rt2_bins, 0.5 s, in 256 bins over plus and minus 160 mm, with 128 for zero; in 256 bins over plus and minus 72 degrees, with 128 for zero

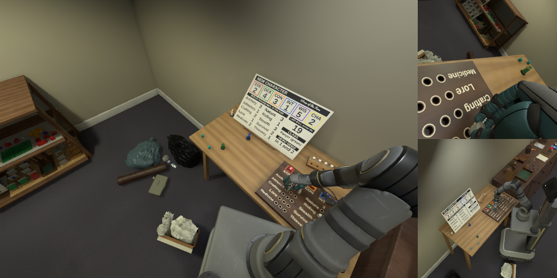R 359 -81 804, -1 -1 -100, 17 99 -1, 6, tips 13 30 105, 20 49 106, 5 48 105. Base. Camera 10 181 1483, 58 19 -80, 31 -95 0

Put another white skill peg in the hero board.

0 128 128 121 128 128 128 255 128 128 128 128 128 128 128 128 128 128 128 128
